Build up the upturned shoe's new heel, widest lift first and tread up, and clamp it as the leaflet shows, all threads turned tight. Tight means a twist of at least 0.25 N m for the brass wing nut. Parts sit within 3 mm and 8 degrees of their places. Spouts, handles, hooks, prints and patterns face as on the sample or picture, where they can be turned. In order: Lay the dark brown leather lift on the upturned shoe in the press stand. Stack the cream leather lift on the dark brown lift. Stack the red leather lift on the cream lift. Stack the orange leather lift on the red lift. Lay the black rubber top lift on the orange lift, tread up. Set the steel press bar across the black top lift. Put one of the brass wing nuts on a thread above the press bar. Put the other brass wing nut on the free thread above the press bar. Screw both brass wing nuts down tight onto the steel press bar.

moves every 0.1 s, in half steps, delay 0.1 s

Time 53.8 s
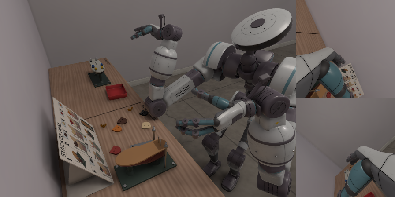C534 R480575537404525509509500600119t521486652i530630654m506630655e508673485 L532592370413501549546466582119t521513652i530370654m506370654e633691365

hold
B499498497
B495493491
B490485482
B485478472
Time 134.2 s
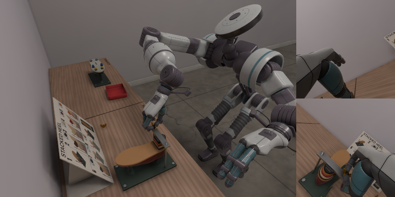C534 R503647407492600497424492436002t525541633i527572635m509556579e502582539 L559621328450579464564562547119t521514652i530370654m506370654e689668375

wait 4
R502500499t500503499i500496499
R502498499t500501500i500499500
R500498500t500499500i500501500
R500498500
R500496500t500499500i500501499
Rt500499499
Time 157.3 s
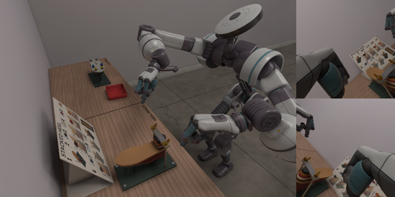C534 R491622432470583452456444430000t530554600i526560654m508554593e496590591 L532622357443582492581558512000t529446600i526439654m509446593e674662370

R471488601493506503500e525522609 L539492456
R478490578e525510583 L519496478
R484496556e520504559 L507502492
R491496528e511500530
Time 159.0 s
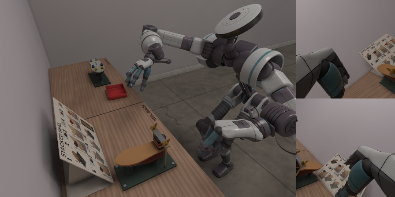C534 R483619457466579449455439435102t522495654i528621656m506614654e502595618 L541619346440579486577561519000t529446600i526439654m509446593e683662371

hold
hold
Lt500499502i499498501
Lt499500517i499484504m499499512
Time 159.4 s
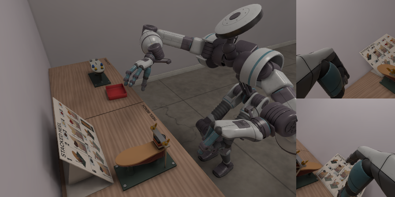C534 R483619457466579449455439435119t521487652i529625655m506630654e502595618 L541619346440579486577561519000t529446600i526439654m509446593e683662371

Lt496519544i497459505m498491535
Lt492553550i500446501m497458555
Lt494565532i504453497m498435546
Li506472496m499443523
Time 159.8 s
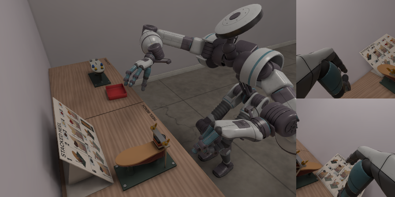C534 R483619457466579449455439435119t521486652i529625655m506630654e502595618 L541619346440579486577561519006t527453632i524412659m507442619e683662371

Li505483496m501468505
Lt500507498m500483500
hold
hold
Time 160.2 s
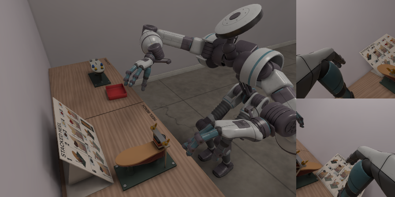C534 R483619457466579449455439435119t521486652i529625655m506630654e502595618 L541619346440579486577561519118t522512652i530372654m506375655e683662371

hold
hold
hold
hold
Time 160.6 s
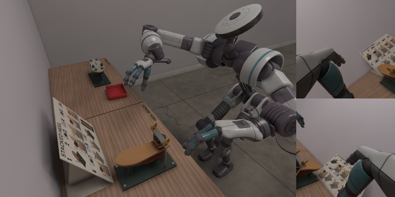C534 R483619457466579449455439435119t521486652i529625655m506630654e502595618 L541619346440579486577561519119t522514652i530371654m505370655e683662371

hold
hold
hold
hold
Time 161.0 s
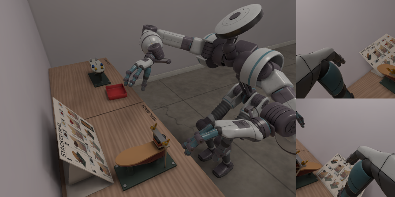C534 R483619457466579449455439435119t521486652i529625655m506630654e502595618 L541619346440579486577561519119t522514652i530371654m505370655e683662371

hold
hold
hold
hold
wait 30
done
